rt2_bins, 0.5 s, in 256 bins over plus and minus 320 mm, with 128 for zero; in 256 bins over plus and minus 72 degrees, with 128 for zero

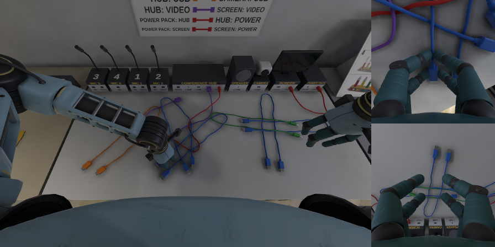R 289 -371 191, 1 0 -100, 0 100 0, 27, tips 19 -21 131, 19 22 131, -19 22 131, -19 -22 131. L 283 80 16, 0 -1 -100, -72 -69 0, 1, tips 18 8 132, 19 -10 132, -19 -14 131, -19 14 130. Base. Head 0 60. Camera 117 -2 571, 50 0 -87, 0 -100 0

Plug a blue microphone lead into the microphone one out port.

0 128 128 128 128 128 128 193 128 128 128 128 128 128 128 128 128 128 128 128 128 128 131 128 128 128 255 128 120 121 128 138 115 128 138 117 128 117 117 128 128 128 128 128
